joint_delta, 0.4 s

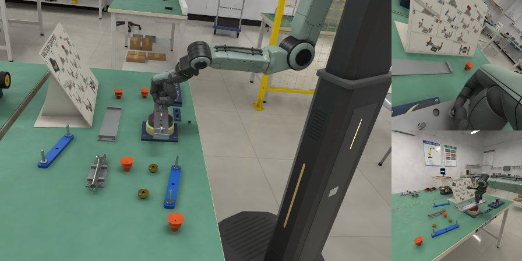R joints -71 0 93 -35 -73 63, 331 408 889, 4 1 -100, 98 21 4, 0, tips 17 52 126, 26 61 129, 8 55 76, -13 52 67. Torso joints 823. Base. Camera -645 1004 1432, 69 -54 -48, -56 -82 11

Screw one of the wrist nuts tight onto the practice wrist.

R470536453465418621500t509519488i505479486m500499501r500500500 B500500500
